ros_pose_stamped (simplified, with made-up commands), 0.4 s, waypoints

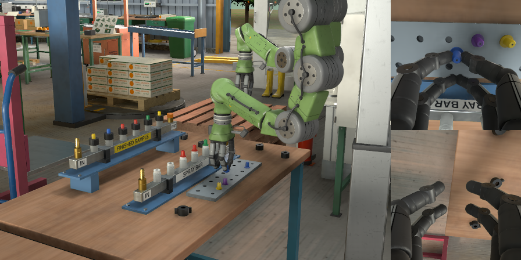R 432 -496 204, 0 0 -100, 0 100 0, 28, tips 18 -22 147, 18 21 147, -18 21 147, -18 -21 147. L 359 47 62, 0 0 -100, 13 99 0, 7, tips 18 12 146, 18 -11 146, -18 -4 146, -18 6 146. Base. Camera -148 1669 633, 34 -91 -26, -94 -35 0
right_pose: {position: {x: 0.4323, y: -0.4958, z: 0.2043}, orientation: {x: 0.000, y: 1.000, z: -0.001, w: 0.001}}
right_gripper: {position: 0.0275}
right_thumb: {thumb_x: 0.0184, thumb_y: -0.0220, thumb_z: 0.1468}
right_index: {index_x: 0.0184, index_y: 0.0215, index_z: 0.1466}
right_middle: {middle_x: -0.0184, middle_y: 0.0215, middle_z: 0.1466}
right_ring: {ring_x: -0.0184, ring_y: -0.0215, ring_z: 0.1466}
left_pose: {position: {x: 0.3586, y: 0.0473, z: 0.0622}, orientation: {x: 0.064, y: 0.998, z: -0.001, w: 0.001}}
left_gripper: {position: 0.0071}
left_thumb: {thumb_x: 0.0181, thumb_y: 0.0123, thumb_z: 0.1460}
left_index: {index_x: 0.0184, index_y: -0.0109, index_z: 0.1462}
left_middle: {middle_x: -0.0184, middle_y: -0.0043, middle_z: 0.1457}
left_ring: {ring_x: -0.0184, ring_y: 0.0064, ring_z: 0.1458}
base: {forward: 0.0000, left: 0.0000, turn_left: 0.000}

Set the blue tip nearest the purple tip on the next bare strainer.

right_pose: {position: {x: 0.4327, y: -0.4956, z: 0.2042}, orientation: {x: 0.000, y: 1.000, z: 0.000, w: 0.000}}
right_gripper: {position: 0.0279}
right_thumb: {thumb_x: 0.0184, thumb_y: -0.0220, thumb_z: 0.1472}
right_index: {index_x: 0.0184, index_y: 0.0215, index_z: 0.1467}
right_middle: {middle_x: -0.0184, middle_y: 0.0215, middle_z: 0.1467}
right_ring: {ring_x: -0.0184, ring_y: -0.0215, ring_z: 0.1467}
left_pose: {position: {x: 0.4569, y: 0.1257, z: 0.1342}, orientation: {x: 0.077, y: 0.997, z: -0.002, w: 0.000}}
left_gripper: {position: 0.0000}
left_thumb: {thumb_x: 0.0181, thumb_y: 0.0015, thumb_z: 0.1413}
left_index: {index_x: 0.0184, index_y: 0.0058, index_z: 0.1387}
left_middle: {middle_x: -0.0184, middle_y: 0.0108, middle_z: 0.1375}
left_ring: {ring_x: -0.0184, ring_y: -0.0083, ring_z: 0.1384}
base: {forward: 0.0001, left: 0.0000, turn_left: 0.000}
